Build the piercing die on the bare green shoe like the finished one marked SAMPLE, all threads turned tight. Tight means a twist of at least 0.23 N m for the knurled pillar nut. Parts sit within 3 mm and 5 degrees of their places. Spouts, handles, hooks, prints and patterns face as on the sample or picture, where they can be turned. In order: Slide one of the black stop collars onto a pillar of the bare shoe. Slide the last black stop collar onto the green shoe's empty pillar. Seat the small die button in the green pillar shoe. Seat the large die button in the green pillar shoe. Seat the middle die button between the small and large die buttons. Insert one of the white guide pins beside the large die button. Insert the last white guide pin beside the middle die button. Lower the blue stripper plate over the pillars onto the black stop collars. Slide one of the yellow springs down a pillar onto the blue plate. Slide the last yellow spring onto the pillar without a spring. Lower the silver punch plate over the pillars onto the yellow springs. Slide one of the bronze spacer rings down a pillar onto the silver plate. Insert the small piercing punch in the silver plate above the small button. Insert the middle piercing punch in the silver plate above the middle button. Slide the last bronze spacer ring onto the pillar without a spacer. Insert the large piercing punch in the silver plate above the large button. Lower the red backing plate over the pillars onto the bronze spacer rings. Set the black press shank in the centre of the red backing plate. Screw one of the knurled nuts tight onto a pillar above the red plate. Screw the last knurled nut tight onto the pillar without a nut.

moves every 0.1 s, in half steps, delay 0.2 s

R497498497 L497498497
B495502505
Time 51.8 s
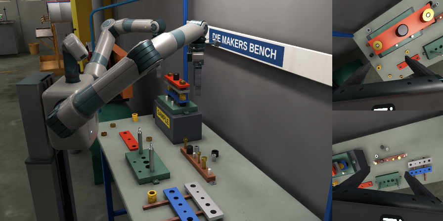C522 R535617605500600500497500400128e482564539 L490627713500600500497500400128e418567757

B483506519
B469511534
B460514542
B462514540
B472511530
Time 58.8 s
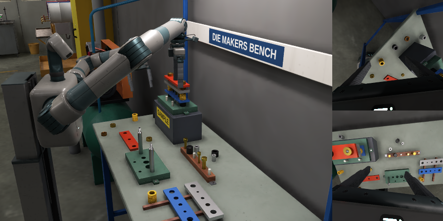C522 R515617632500600500511500401128e471564560 L461668768515592464594475476128e369628787

L560518471502488511500e578510500
Re501502507 L555512475504488510500e572500497
L552506478506490510500e571496496
Re501500507 L549502480508490509500e566488493
Re499500508 L546500486511492509500e567482491
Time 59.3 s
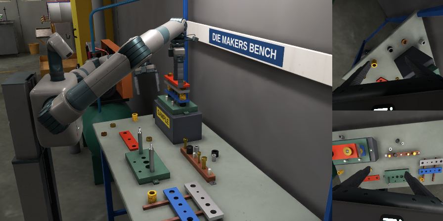C522 R515617632500600500511500401128e471564560 L473672763511594466597483484128e382629786

L543498491511494509500e564474488
L541494498512494508500e562472488
L538490501512494508500e556472488
L535486504515494508500e552468486
L532482506517494507500e553462485
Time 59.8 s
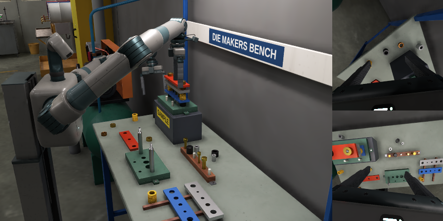C522 R515617632500600500511500401128e471564560 L482672762506596474599490488128e395625784

L529480509517494507500e548462484
L528476510515494505500e542458484
L522476513515494505500e535462485
L519474512517492504500e532460485
L516472515515492502500e531466486
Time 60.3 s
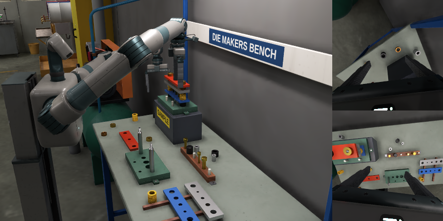C522 R515617632500600500511500401128e471564560 L488669763503599483600496491128e402618782

L513472515515494502500e528466486
L512474513513494502500e528468486
L509476513513494502500e521470487
L509476513510494502500e521472487
L506478510510496502500e516476488
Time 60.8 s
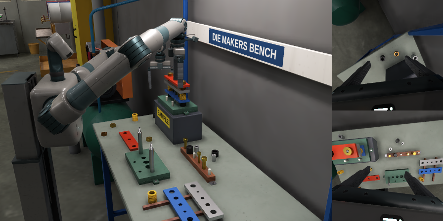C522 R515617632500600500511500401128e471563560 L492664767501600494600499496128e407610779

L505480509508496501500e513482491
L501484507e510486494
L501488504506498500500
L500492503
hold
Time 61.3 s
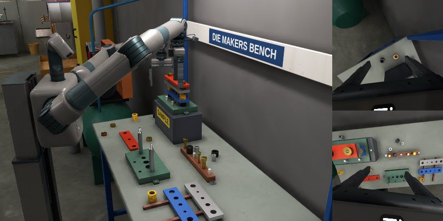C522 R515617632500600500511500401128e471564560 L493661769500600499600500499128e409607778

L499496499
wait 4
L496496496
L495494494
hold
hold
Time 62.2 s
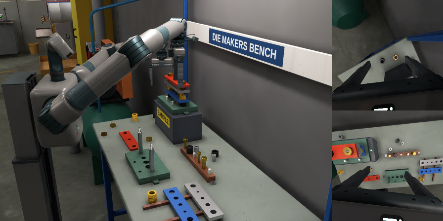C522 R515617632500600500511500401128e471564560 L493660769500600500600500499128e409606778

hold
hold
R504508496500504500460
R510520494500512500460
R523544490500524500460
R536566487500536500463
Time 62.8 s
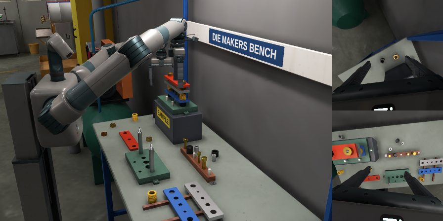C522 R515617632500600500510500401095e471564560 L493660769500600500600500499128e409606778

R552592483500548500500
R563610481500556500500
R569620479501562499500
R571624477501564499500
R571624477501566499500e536562513
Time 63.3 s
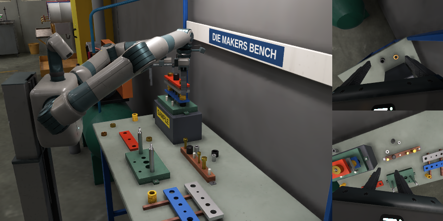C522 R524634630499600499481499402051e477573559 L493660769500600500600500499128e409606778

R572624476500566497500
R572624479499566499500
R572624479499564499500
R572626479501564499500
R572626479500564497500
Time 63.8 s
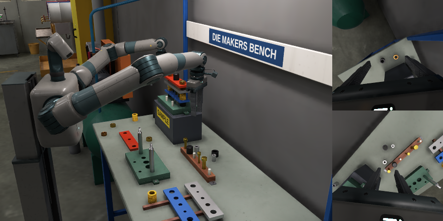C522 R539659626499600500439499421051e484586562 L493660769500600500600500499128e409606778

R571626477500564497500
R568624480500562497500
R558616481500554497500
R548602484500544497500e516586542
R529580488500530497500e512566535
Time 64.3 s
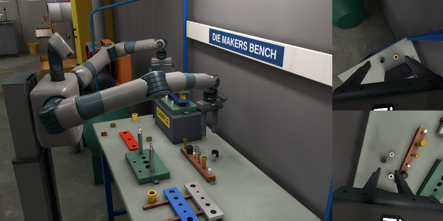C522 R554685622499600500411499455051e490604568 L493660769500600500600500499128e409606778

R516558494e507548526
R506536495
R500520497500502500500
hold
hold
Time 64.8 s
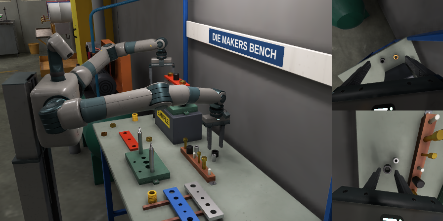C522 R560699620500600500404500471051e491613572 L493660769500600500600500499128e409606778

hold
hold
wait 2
R493496495
hold
hold
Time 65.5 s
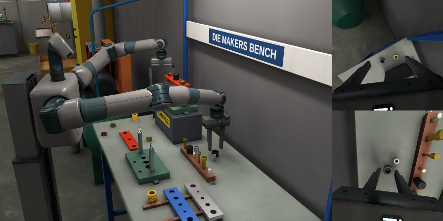C522 R560700620500600500404500471051e492613572 L493660769500600500600500499128e409606778

hold
hold
R497504497
R497510497
R496520496
R496528496e504536502
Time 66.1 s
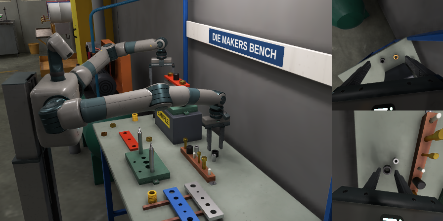C522 R559701620500600500404500471051e492613571 L493660769500600500600500499128e409606778

R496528496e504536502
R497524497e503534503
hold
hold
hold
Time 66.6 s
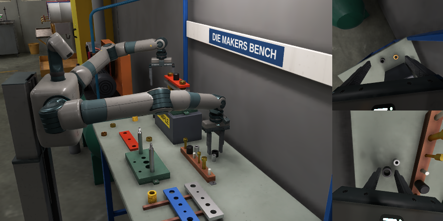C522 R559706620500600500404499471051e492617571 L493660769500600500600500499128e409606778

R497498497501500499460
R497498497501500499460
R497498497500500500465
hold
hold
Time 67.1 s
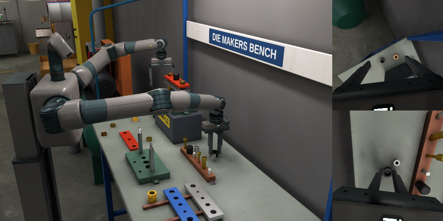C522 R559706620500600500404500471035e492617570 L493660769500600500600500499128e409606778

hold
hold
R497486497 L495506494500500500460
R497472497 L491520487500500500460
R496442498 L482544476500500500460
R492414497 L472566466500502500463
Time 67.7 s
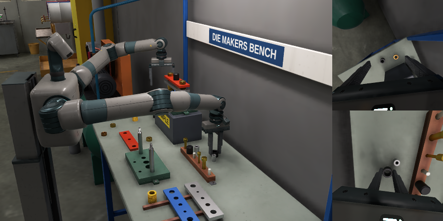C522 R559706620500600500404500471035e492617570 L493660769500600500600500499101e408606778

R478390487 L463588455
R459380475 L458602449
R433388458 L455612443500502500500e475540514
R413406444500502500500e472400402 L455616443e483536507
R396426434e464408390 L462608451499502499500
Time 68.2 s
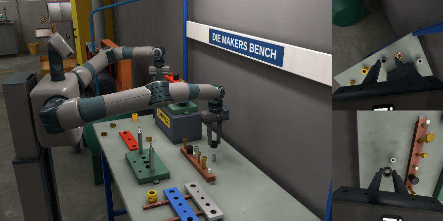C522 R556687618500600500404500471035e490602562 L487676762500600500600500498052e403613781

R387440429501502501500e458416390 L470596460
R380448428 L480574475499502499500
R378452426 L488554487
R378452426500502503500 L495532494
R378452426e443448403 L497516497
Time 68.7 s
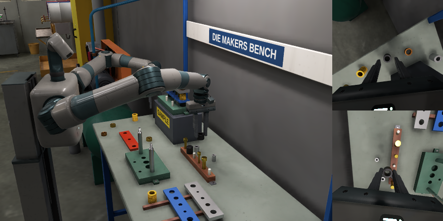C522 R535674605501600500404501472035e481584538 L481697754500600500600500497052e401619782

R378452426e439450407
R378454426500502503500e435456408
R378454426e432462411
R378454426e429470411 L497498497
R378454426500502503500e426476411
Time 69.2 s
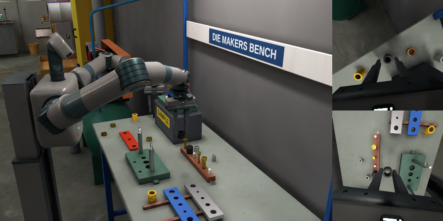C522 R511664591501600500404501473035e467573518 L481700753500600500600500497052e401620782

R380458428e425482412
R389472432e431490422 L499498499
R404488440
R433508458
R463520477e495524473
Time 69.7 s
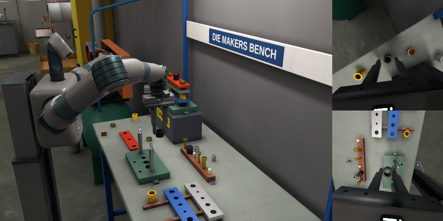C522 R490657578501600500404501473035e454569503 L481700753500600500600500497052e401620782

R484522491e512530487
R495516497e516530491
Re513522494
hold
hold
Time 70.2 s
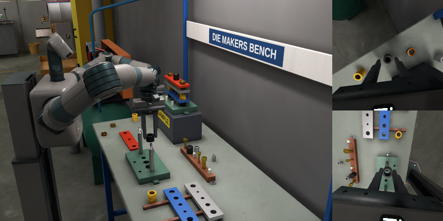C522 R482660573500600500404500474035e452574496 L481700753500600500600500497052e401620782

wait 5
R499498499
hold
hold
R499508499 L500504500
R501518499 L500510500
R500530497 L500520500
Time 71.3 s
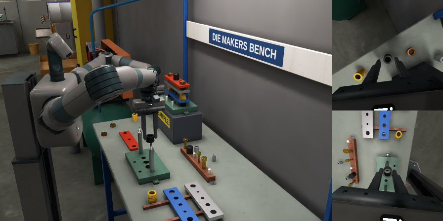C522 R482660573500600500404500474035e452575496 L481700753500600500600500497052e401620782

R501536499 L499526499
R499540499 L499526499
R499544499 L499522499
R497554497e521520508
R497566497e528536505 L499504499500500500460
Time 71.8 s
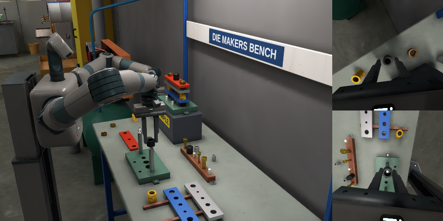C522 R483667573500600500404500474035e455578496 L481705754500600500600500497052e402621782

R497576497e532544503 L499500499500500500460
R497584500e538566498 L499498499500500500460
R499590499e540576497 L497498497500500500490
R497590500e538574501 L497498497500500500490
R497582497 L497498497500500500490
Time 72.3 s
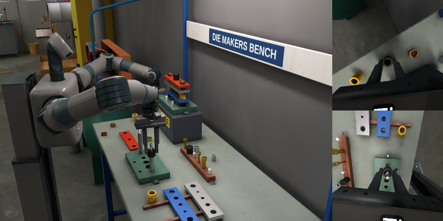C522 R483682573500600500404500474035e461588496 L481706754500600500600500497035e402621782

R496570498
R496550498
R499532499
R499516499
hold
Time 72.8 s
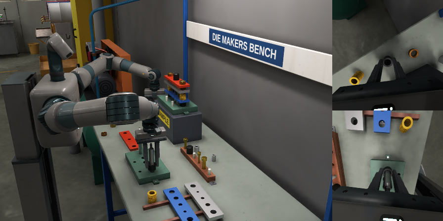C522 R483697573500600500404500474035e466597496 L481706753500600500600500497035e402621782

hold
hold
R499500499500502500510 L497488497
R499498499 L493476493
R499488499 L480460475
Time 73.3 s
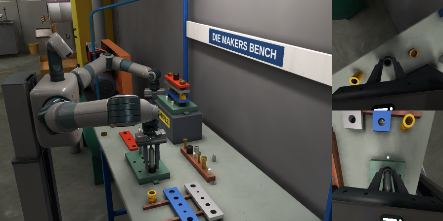C522 R483698573500600500404500474040e466598497 L481706753500600500600500497035e402621782

R497472497 L460448452
R496444498e483470493 L439444428
R496418498e476456494 L425446409
R499390499e468444494 L417452400
R500374500e462438493 L413456396
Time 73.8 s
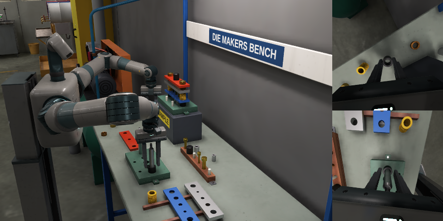C522 R482691573500600500403500474045e464594496 L473697744501600500600499497035e398620783

R505364503e463438498 L416456390499498501500e503480497
R518368508500498500491e473442508 L422456385e520472493
R548396521e500456530 L432456378e543462486
R580436536e529472554 L447454374e567454476
R605482549e554494573 L464454369e590444463
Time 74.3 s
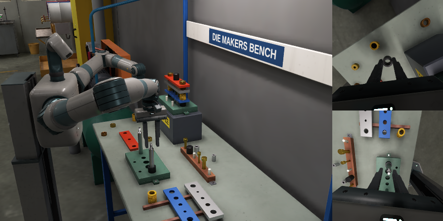C522 R485666575500600500403500474036e458582496 L457688722501600500600499498035e398616783

R617516554e567512582 L481454367e609436448
R620538557e571524586 L494452364499498501500e623430434
R621546555 L504452363e628428421
R619550555 L513452360e630426406
R620550554 L518452361e625428397
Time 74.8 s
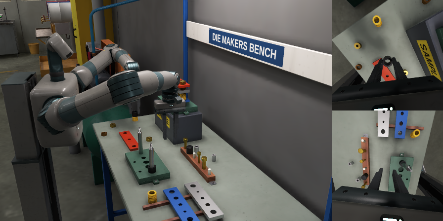C522 R508667585499600500404499474036e470583512 L453680696500600501600500498035e419603773

R620552554 L521452361e617432391
R621552555 L521452361e608436383
R620552557 L521454361e598440378
R620552557 L521454361e588444374
R616558555 L522454363e579450372
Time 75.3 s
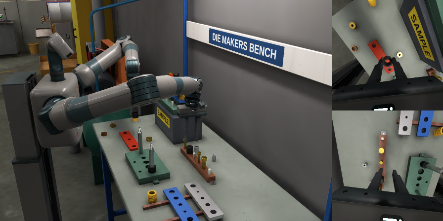C522 R533677597498600500404498474036e482592531 L457670669500600501600500499035e442588750

R609568550 L521454364499498499500e569454372
R590576541 L521452364e560458372
R568580531 L519452365e552464371
R540570518 L521454364e545468372
R519556507 L519460365e539476375
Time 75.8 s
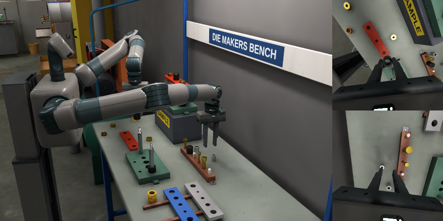C522 R552689606498600500404498474036e490604548 L462662644500600501600500499035e454580729

R507534502 L519472376e534484384
R500518500 L515488393e529496400
L509506428e523506432
R497504500 L504520462e518514463
L499520487
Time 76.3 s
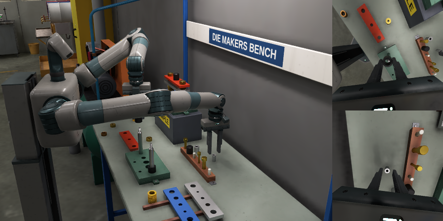C522 R556698607500600500404500474036e492612554 L466657618500600501600500499035e462574701

L499514499499498501500
hold
hold
L497500500500500500500
hold
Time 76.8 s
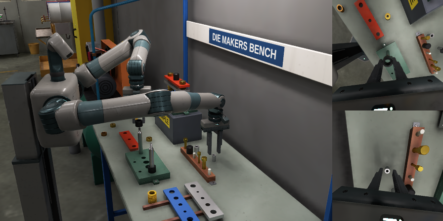C522 R556699608500600500404500474036e492612554 L466660616500600500600500500035e463576699

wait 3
R497496503 L497498503
hold
hold
R497502503 L498506504
R498510504 L498518504
R498520504 L498530504
